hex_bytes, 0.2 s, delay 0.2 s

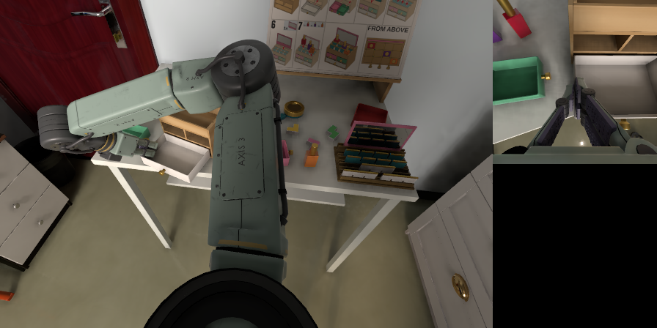R -277 501 473, 28 79 54, 90 -1 -44, 2. Base. Camera 542, 0 77 64, 100 0 0

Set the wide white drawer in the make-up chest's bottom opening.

8357FE832800800800FFF800800800
